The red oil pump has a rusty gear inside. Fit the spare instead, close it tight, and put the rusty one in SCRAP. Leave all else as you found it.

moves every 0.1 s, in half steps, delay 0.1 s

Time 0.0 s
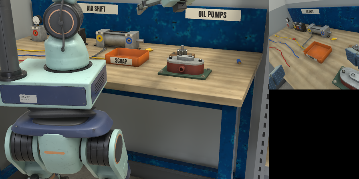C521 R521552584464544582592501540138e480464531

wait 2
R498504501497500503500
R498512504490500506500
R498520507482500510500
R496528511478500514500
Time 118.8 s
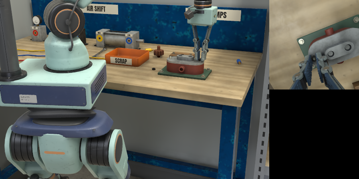C521 R563598597500600500434500575012e503481555

R503502503500614500500
R503502503500616500500
R503502503500618500500e487500524
R503502503500616500500
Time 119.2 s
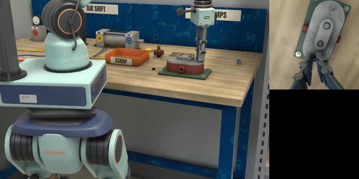C521 R563598597500600500515500599012e500480561

R503502503501616502500
R503502503500616500500
R503502503500616500500
R503502503500616500500
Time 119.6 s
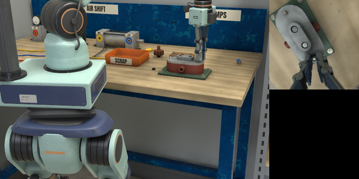C521 R563598597500600500585500552012e496481567

R504502502500616500500
R504502502500616500500
R503502500500616500500e488508526
R503502500500610500500
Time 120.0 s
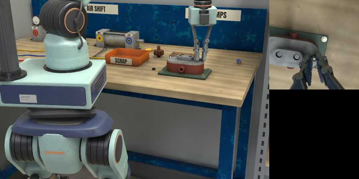C521 R563598597500600500595500468012e492482574

R504502502500568500500
R503502503500522500500
hold
hold
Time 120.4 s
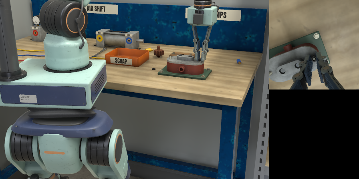C521 R563598597500600500587500450012e491483576

R503502500500500500510
R503502500500500500507
hold
R500500500
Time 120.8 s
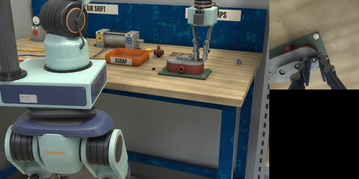C521 R563599598500600500587500450019e492483576

R500500500500474500500
R500500500500428500500
R500500500500396500500
R500500500502386499500
